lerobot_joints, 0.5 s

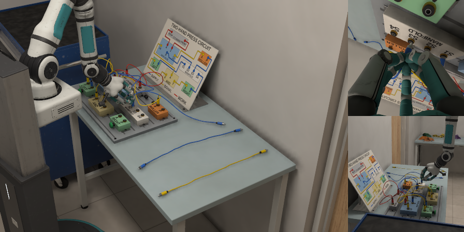R joints -14 35 144 -138 40 109, 482 -6 115, 58 -30 -76, 66 71 23, 6, tips 0 -12 146, 9 -3 146, 7 9 146, -5 9 146, -10 -5 146. Torso joints 793. Base. Camera -770 -1561 1346, 58 59 -55, 71 -70 0
{"j1.pos": -13.9, "j2.pos": 34.6, "j3.pos": 143.8, "j4.pos": -137.9, "j5.pos": 39.7, "j6.pos": 109.1, "grip.pos": 4, "thumb_x.pos": 0.0, "thumb_y.pos": -11.7, "thumb_z.pos": 146.4, "index_x.pos": 8.8, "index_y.pos": -3.1, "index_z.pos": 145.7, "middle_x.pos": 7.2, "middle_y.pos": 9.2, "middle_z.pos": 146.3, "ring_x.pos": -5.0, "ring_y.pos": 8.7, "ring_z.pos": 146.3, "little_x.pos": -10.0, "little_y.pos": -4.7, "little_z.pos": 146.0, "t1.pos": 792.9, "forward.pos": 0.0, "left.pos": 0.0, "turn_left.pos": 0.0}

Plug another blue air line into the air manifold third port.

{"j1.pos": -9.7, "j2.pos": 35.7, "j3.pos": 143.7, "j4.pos": -148.6, "j5.pos": 40.4, "j6.pos": 110.7, "grip.pos": 0, "thumb_x.pos": 0.0, "thumb_y.pos": -6.3, "thumb_z.pos": 143.5, "index_x.pos": 4.2, "index_y.pos": -1.4, "index_z.pos": 143.0, "middle_x.pos": 2.5, "middle_y.pos": 3.4, "middle_z.pos": 142.4, "ring_x.pos": -1.5, "ring_y.pos": 1.8, "ring_z.pos": 142.0, "little_x.pos": -3.7, "little_y.pos": -1.0, "little_z.pos": 142.2, "t1.pos": 792.9, "forward.pos": 0.1, "left.pos": -0.2, "turn_left.pos": 0.0}
